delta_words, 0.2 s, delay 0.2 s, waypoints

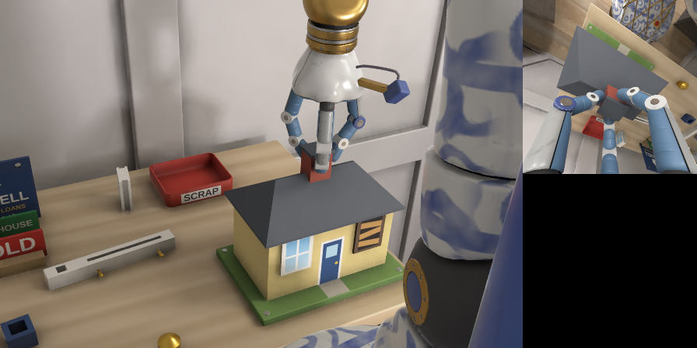R 88 411 706, -1 100 0, -90 0 -43, 24, tips 0 -17 146, 18 10 146, -20 10 147. Camera 597, 1 53 85, 100 -2 0

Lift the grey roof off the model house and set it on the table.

R up 3 ccw 1 close 17t500512494i482492491m519492491
